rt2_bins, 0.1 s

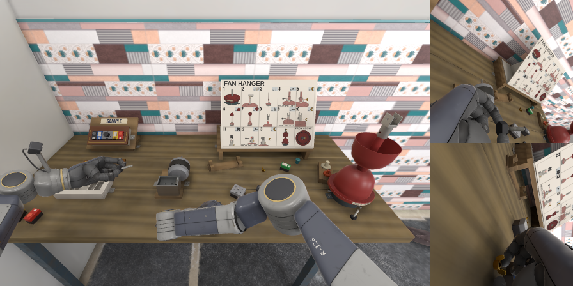R 511 -16 743, -5 -59 -81, 97 -23 11, 7, tips 17 31 106, 18 63 108, 6 44 74, -10 40 66, -21 39 59. L 542 274 969, -7 -99 -12, -97 4 24, 5, tips 17 -32 107, 18 -60 108, 6 -45 63, -10 -43 56, -22 -42 51. Base. Head 0 36. Camera 121 2 1378, 81 0 -59, 0 -100 0

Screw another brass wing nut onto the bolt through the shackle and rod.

0 128 128 128 128 128 128 237 128 128 128 128 128 128 128 128 128 128 128 128 128 128 128 128 128 128 128 128 128 255 128 128 128 128 128 128 128 128 128 128 128 128 128 128 128 128 128 128 128 128
